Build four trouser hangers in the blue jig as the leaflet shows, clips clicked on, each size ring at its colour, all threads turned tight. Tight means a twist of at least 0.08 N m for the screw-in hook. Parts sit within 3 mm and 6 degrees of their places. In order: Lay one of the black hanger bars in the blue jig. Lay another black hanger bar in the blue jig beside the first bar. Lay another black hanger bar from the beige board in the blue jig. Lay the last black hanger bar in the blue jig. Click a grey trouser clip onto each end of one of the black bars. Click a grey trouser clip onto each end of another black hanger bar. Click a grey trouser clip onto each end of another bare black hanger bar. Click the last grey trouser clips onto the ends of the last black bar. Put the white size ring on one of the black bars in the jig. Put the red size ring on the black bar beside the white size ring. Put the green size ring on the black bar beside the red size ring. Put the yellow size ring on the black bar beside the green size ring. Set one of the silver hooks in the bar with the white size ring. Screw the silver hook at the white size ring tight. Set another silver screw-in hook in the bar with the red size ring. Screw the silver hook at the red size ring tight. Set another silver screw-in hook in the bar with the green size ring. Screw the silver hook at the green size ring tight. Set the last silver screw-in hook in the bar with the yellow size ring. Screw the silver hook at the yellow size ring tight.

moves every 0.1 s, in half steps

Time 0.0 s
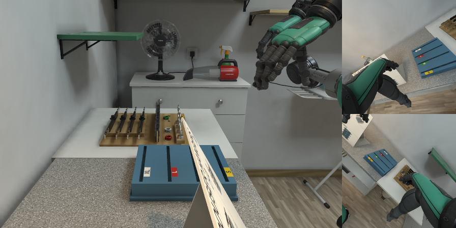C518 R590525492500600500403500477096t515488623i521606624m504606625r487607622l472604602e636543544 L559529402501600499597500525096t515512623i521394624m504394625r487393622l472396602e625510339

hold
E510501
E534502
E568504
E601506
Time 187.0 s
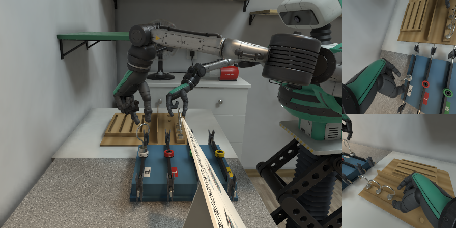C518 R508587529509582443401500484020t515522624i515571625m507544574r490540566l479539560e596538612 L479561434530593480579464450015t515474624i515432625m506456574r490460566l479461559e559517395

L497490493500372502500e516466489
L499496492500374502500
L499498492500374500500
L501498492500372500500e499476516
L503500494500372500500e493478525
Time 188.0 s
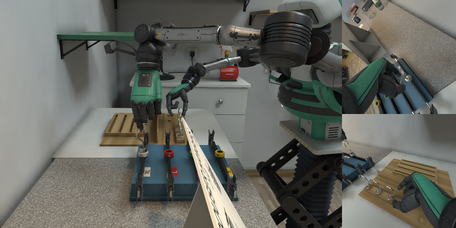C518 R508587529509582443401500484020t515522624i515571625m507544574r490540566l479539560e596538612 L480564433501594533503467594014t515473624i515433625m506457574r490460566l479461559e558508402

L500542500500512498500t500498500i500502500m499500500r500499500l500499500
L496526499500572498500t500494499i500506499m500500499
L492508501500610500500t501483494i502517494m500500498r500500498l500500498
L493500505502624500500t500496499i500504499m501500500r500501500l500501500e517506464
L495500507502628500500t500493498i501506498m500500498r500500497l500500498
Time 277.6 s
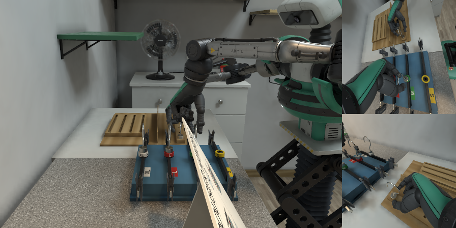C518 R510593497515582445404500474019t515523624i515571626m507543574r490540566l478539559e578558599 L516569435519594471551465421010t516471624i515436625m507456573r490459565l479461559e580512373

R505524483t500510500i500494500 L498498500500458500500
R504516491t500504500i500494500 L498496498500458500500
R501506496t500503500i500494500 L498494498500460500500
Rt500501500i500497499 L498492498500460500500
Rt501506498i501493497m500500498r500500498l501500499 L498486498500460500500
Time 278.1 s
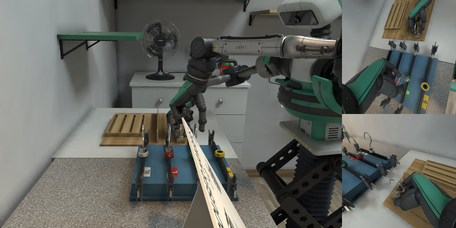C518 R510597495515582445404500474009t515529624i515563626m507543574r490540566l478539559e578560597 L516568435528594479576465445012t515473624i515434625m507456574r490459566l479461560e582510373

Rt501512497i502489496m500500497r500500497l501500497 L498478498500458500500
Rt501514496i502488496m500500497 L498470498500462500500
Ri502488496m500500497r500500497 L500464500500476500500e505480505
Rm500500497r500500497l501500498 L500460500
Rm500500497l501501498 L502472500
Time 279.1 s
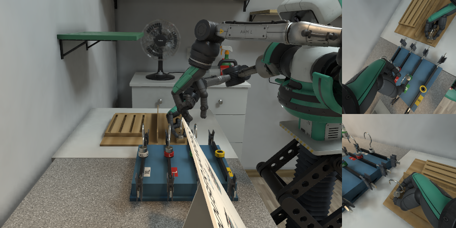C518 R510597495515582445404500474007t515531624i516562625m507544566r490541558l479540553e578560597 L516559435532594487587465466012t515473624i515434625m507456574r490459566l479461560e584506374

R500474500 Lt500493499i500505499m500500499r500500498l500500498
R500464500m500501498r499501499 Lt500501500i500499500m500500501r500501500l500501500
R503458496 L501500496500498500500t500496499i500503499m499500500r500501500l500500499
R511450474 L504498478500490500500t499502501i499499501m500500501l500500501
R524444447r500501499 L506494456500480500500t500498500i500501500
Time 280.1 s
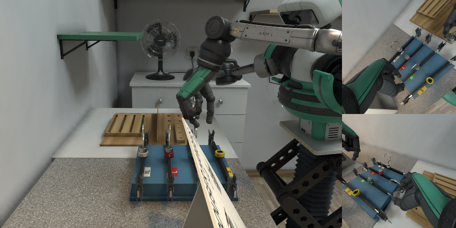C518 R520571474515582445404500473007t515531624i516562625m507545563r490543556l478541551e564556586 L519558417534594497593466491008t515469624i515436626m506456574r490460566l478461560e594511366

R531444432500498500500 L512494423500466500500
R528448434 L513492417500464500500
R528454434500498500500 L514492415500464500500e540522483
R529460432 L514492415498464500500
R531466432 L514494415498462500500
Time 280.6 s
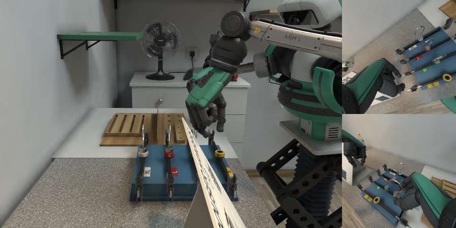C518 R527558457516582445404500472007t515531624i516562625m507545563r490543556l478541551e552553570 L522556397533594508592466520009t515470624i516436626m507456575r490460566l478461560e605518361

R531482431 L515494417498462500500
R531500431500498500500 L514488423500462500500
R527530440 L512476437500462500500
R521556455e499522471 L509462453498464500500
R513580474498498500500e508534491 L505446472498466500500
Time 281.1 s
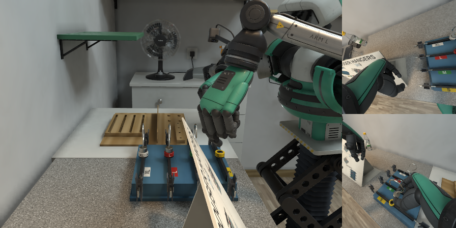C518 R535562441517582446404500471007t515531624i516562625m507545563r490543556l478541551e548554556 L526552379529594519580466549009t515470624i516436626m507456575r490460566l478461560e610523359

R506586487e513540505 L503440486498468500500
R503566496 L503456494500478498500
R500536498 L500474498500488500500
R500514500
R500504500 L500496500
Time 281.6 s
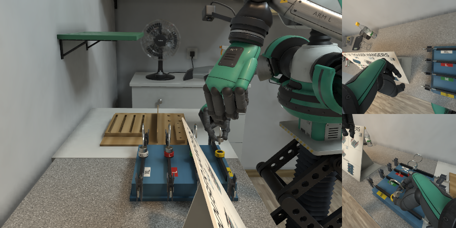C518 R535576439517582445405500470007t515531624i516562625m507545563r490543556l478541551e551560557 L526542378525594523570466563009t515470624i516436626m507456575r490460566l478461560e608520360

R500500500
hold
hold
hold
R500506488502496498500
R500514478504492499500
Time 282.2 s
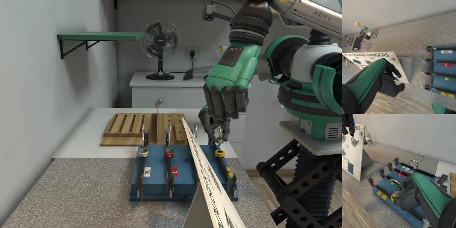C518 R535577438519582446405501468007t515531624i516562625m507545563r490543556l478541551e550560556 L526542378525594523570466562009t515470624i516436626m507456575r490460566l478461560e608519360

R502516480502492498500
R501514492
R500512500
R500512502500500500500
R500512502
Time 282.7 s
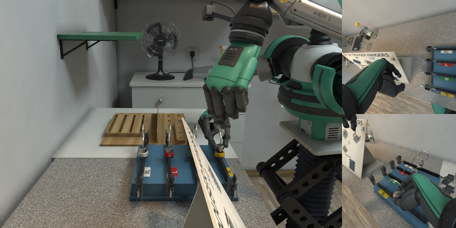C518 R536580436521582447406501465007t515531624i516562625m507545563r490543556l478541551e551562554 L526542378526594523570466562009t515470624i516436626m507456575r490460566l478461560e608519360

R500512500
hold
R502504500500502500500t501514496i501489497l500500499
R504502501500516500500
R504502501502530500500
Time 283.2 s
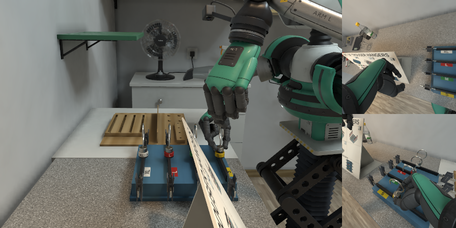C518 R536581436517582445404501472007t515532624i515563625m507545563r490543556l478541551e551563554 L526542378526594523570466562009t515470624i516436626m507456575r490460566l478461560e608519360

R506504501502540500500
R508504501500542500500e500508465
R506504501500544500500e499506461
R506502499500542500500
R506504499500542500500i502487496
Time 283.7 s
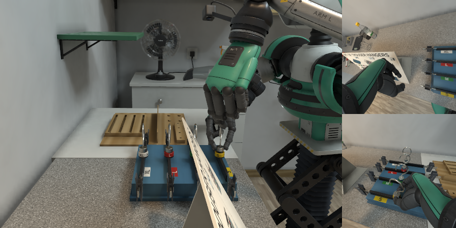C518 R536581436496582442400501508007t515532624i515563625m507545563r490543556l478541551e551565545 L526542378526594523570466562009t515470624i516436626m507456575r490460566l478461560e608519360

R506502499502540500500
R504502499502528500500
hold
hold
Rt501510497i501490497
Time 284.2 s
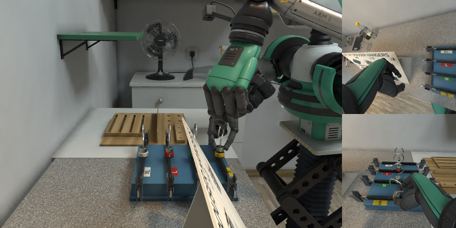C518 R536581436487582444403500524007t515532624i515563625m507545563r490543556l478541551e552566538 L526542378526594523570466562009t515470624i516436626m507456575r490460566l478461560e608519360

R500500500t500503499i500497499
R500498500t500499500i500501500
Rt500499500i500501500
Rt500498500i500502500
R502496502t500501500i500499500 Lt500503500i499497500
R504484511t500497500i500503500 Lt500505500i499496500
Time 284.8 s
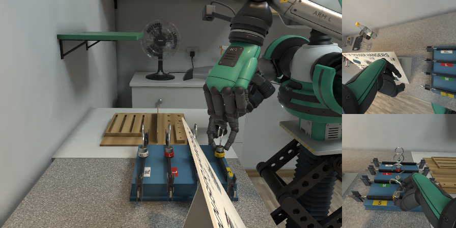C518 R536581436487582444403500524010t515530624i515565625m507545563r490543556l478541551e552566538 L526542378526594523570466562009t515470624i515436626m507456575r490460566l478461560e608519360

R504468521t500494500i500506500m500499505r500498503l500499501
R507456530t500493500m500499504r500498506l501498505e491482517 Li500498500
R506452534m500500506r500498506l501499504 L501500504500502500500
R496462534500498500500m499500506r500500503l501499506 L503504519500514500500
R485478536502496498500m499500506r500500502 L504510533500530498500
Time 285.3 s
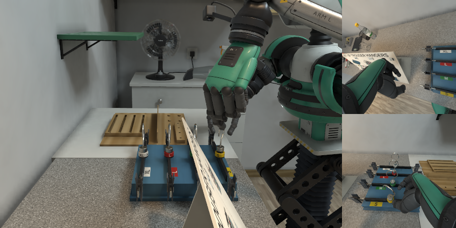C518 R537571443487582444403500523019t515523624i515571625m507544570r490540562l479540555e550563542 L526542379526594522572466560015t515475624i515432626m507456575r490460566l478461560e608520360

R477486536504494499500m500499504r500500502l500499504 L504512543500538500500
R477486536502494500500m500500502r500499503l500500502 L506510546500540500500
R477486536502494500500r500500502 L506510546500540500500
R479488537502494500500r500500502 L506512544500538500500
R479488535504494501500 L506512544500538500500
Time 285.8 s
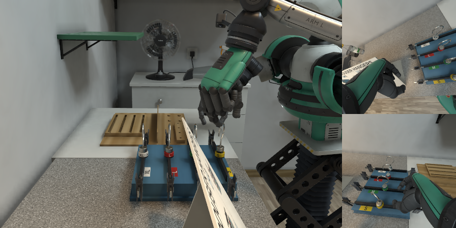C518 R531568452490583446402500518020t515523624i515571625m506543574r490540565l478539559e550562552 L527545390533594511588465532015t515475624i515432626m507456575r490460566l478461560e608520360

R477488534504494501500e503486541 L506512544500540500500
R477486534502494500500 L506512544502540500500
R477486536502494500500 L506510544502538500500
R479488537502494498500m500500501 L508510546500538500500
R479486537502496500500 L508512546500540500500
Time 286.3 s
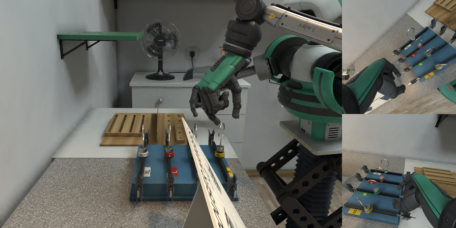C518 R526565461493585447401500513020t515523624i515571625m506543574r490540566l479539559e552559563 L529549401535594500594465500015t515475624i515432626m507456575r490460566l478461560e606520360

R477486536502496500500 L506512544502540498500
R477488536502494500500 L506512544502538500500
R477488534502494500500 L506512544500538500500
R479488535504494501500 L508512544500538500500
R477486536504494501500 L508512544502538500500e486486508
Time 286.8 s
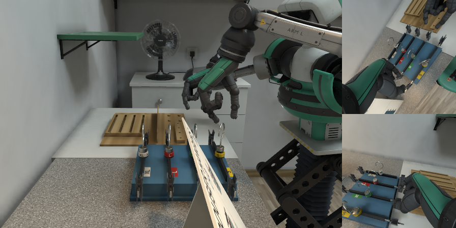C518 R520562470495586449400499508020t515523624i515571625m506543574r490540566l479539559e555558571 L530552412533594488588465467015t515475624i515432626m507456575r490460566l478461560e603518361

R477486536502494498500 L508510544502540500500
R479486537502496498500 L508510544500540500500
R479486535502496500500 L508512544500538500500
R477488536502494500500e513484531 L508512544500538500500
R477488536502494500500 L506512544502538500500
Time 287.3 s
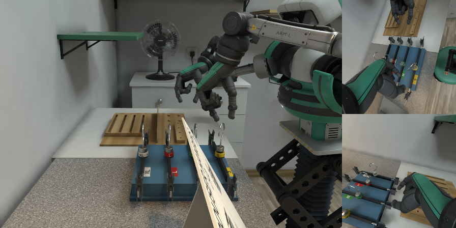C518 R514559480498587451400499503020t515523624i515571625m506543574r490540566l479539559e558555579 L532555423527594478571465439015t515475624i515432626m507456575r490460566l478461560e598515363

R477486536502494500500 L508512544502540500500
R479486535502494500500 L508512542500540500500
R479486535502494500500 L508510542500538500500
R480488533502496500500 L507510540500536500500
R485490524502496500500 L507508530502526498500e484488511
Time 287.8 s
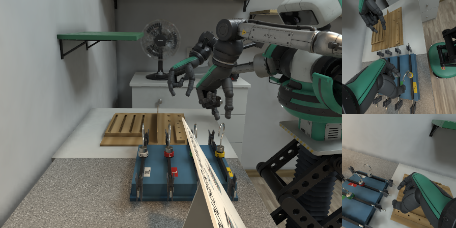C518 R509556488500588452400499498020t515523624i515571625m506543574r490540566l479539559e561553584 L533558433519594471549465420015t515475624i515432626m507456575r490460566l478461560e592512367

R492496513502498500500 L503504515502514498500
R497498504 L501500504
hold
R500498500 L500500500500500500500
hold
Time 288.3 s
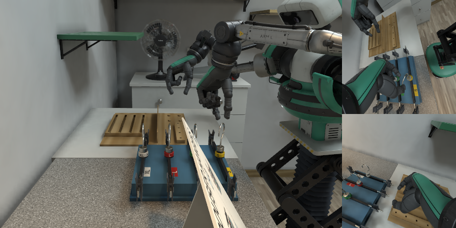C518 R507555490501588453400499497020t515523624i515571625m506543574r490540566l479539559e561552585 L534559436516594470541466415015t515475624i515432626m507456575r490460566l478461560e591511368

hold
L502514500498498500500
L504530499498496500500t500498500i500504500
L504540499i500503499m500500499
L502540498500506500500t501493499i501508498m500500498r500500498l501500498
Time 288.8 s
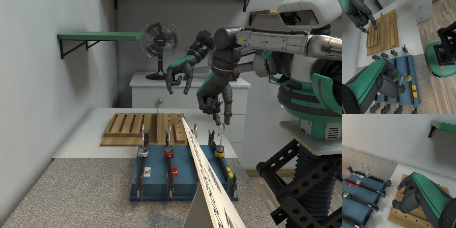C518 R507555490501588453400499497020t515523624i515571625m506543574r490540566l479539559e561552585 L534564436517594469542465417013t515473624i515435625m507456574r490460566l478461560e591513367

L504530501500548500500t500497500i500501500m499500500r500499500l501500500
L506514501500594500500t500497500i500504500m499500500r500500499l501500499e478504510
L508502501500620500500t499501501i499498501m500500501r500500501l500500501e470496517
L508500499502626498500t500498499i500503499e468498518
L506500499502626498500t499500500i500498500e466500520
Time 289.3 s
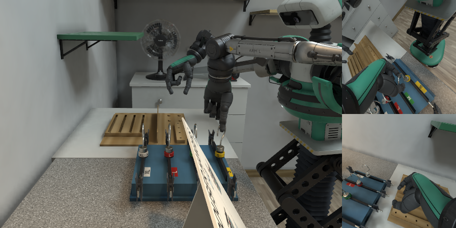C518 R507555490500588453400499497020t515523624i515571625m506543574r490540566l479539559e561552585 L535568436491594466473465410008t515470624i515438625m506456574r490460566l479461560e585514370

L505498497502610498500
L500490500500528500500i499497501
L495482503498436500500t499504501i499495501e513492494
L491474504498384502500t500506500i500495500e529486487
L491472502500374502500t500504500e535486484
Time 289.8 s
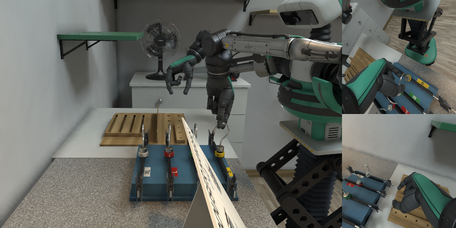C518 R507555490501588453400499497020t515523624i515571625m506543574r490540566l479539559e561552585 L534565436491594466471465411013t515473625i515433626m507456574r490460566l479461560e585513370

L491474502500374502500
L492476499500374500500
L492482497500374500500e526492491
L494488497498372502500e523484494
L495492495498372502500e516482499
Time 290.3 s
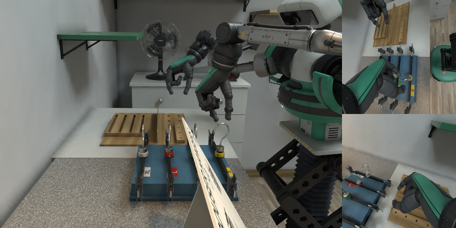C518 R507555490501588453400499497020t515523624i515571625m506543574r490540566l479539559e561552585 L533560435527593476567464435016t515475624i515432625m507456574r490460566l479461560e592510367

L497496493498374502500e510482502
L499500492500374502500
L499500494498372502500e495472513
L499500494498372500500
L503500494498374500500e485460526
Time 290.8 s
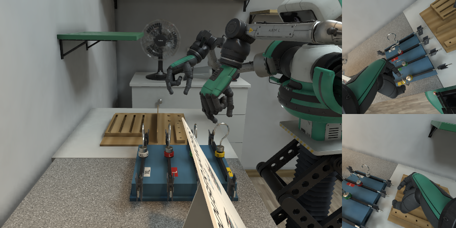C518 R507555490501588453400499497020t515523624i515571625m506543574r490540566l479539559e561552585 L533559435534593511587465533016t515475624i515432625m507456574r490460566l479461560e592505370

L505508495498374500500
L507518495498382502500t500497500i499502500
L505534497498422500500t500495500i499504500
L502542498500476500500i500504500e489502506
R500500500 L498534502502544500500t501496499i501504499r500500499l500500499e504516491
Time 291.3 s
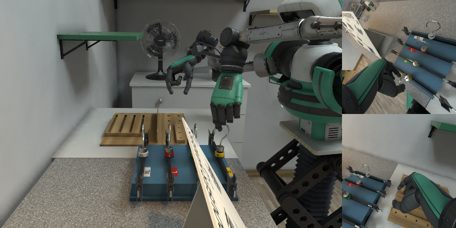C518 R507555490501588453400499497020t515523624i515571625m506543574r490540566l479539559e561552585 L534565435516594530539466585011t515471624i515435625m507456574r490460566l479461560e588500374

L495516503502596500500t500499500i500502500r500500499l501500500e516526479
L495504505502622500500t500497499i500504499l500500499e521534473
L497502508500626500500t500492498i501508498m500500497r500499498l500500498
L499500508502626500500t501487496i502513496r500500497l501500497
L499498508502626500500m500500497r500500497e513530482
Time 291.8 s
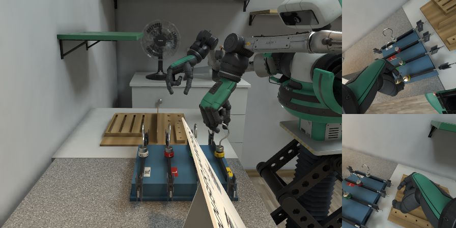C518 R507555491501588453400499497020t515523624i515571625m506543574r490540566l479539559e561552585 L533568435536593504592464515000t516463622i516443623m507456572r490459564l479461558e592508368

L501498506502628500500t500495499i501505499m500500497r500500497l501499497e508520489
L505500507502628500500t500501501i500499501m500500497r500500497
L507500507502626498500t499502501i499497501m500500497l500500498
L507500507502626498500t499503501i499497501m500500497r500500497l500500498e483510505
L507498505502628500500i499497501m500500497r500499498l500499499e478504510
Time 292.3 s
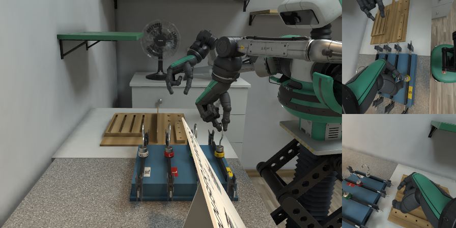C518 R507555490500588453400499497020t515523624i515571625m506543574r490540566l479539559e561552585 L534568436525593473561464430000t516462622i516445623m507456568r490460560l479460554e591512367

L508500503502628500500t499502501i499497501m500500499r500499500l500499500e475502512
L508500499502628498500t499502501m500500501r500499502l500500501e468502517
L509500498502626498500t499504501i499496501m500500503l500501502e468500518
L507498497502626500500m500500503r500500502l501501502
L507500497502618500500i500497500m500500503r500501502l501501502
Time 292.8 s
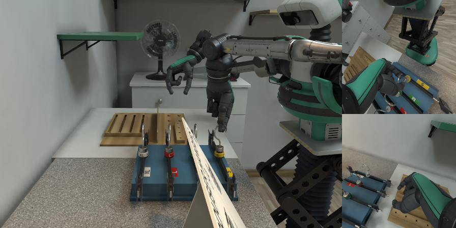C518 R507555490501588453400499497020t515523624i515571625m506543574r490540566l479539559e561552585 L534568436488594468463466414003t516466624i516440625m507456568r490459561l478460555e584513371

L505500497500578498500t500502500i500498500
L502500498500532498500m499500502r500500502l500500502
hold
Lt499500500
L500498500498492500500
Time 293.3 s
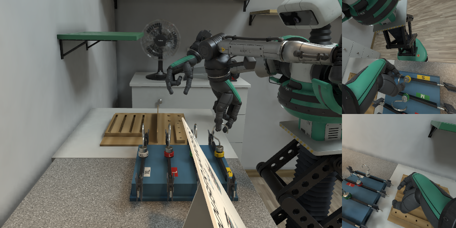C518 R507555490501588453400499497020t515523624i515571625m506543574r490540566l479539559e561552585 L535568436476594477428467439007t516469624i516438625m506456571r490459564l479461558e581514372

L496490501498450502500e513490494
L491480502498404502500m500500501e525488488
L491472504498378502500t499501500i499498500r500500501l500500501e529490485
L493472503498374500500t500504500i500496500m500500502e534488484
L492474501500374502500t500506500i500494500r500500502l500500501e535488484
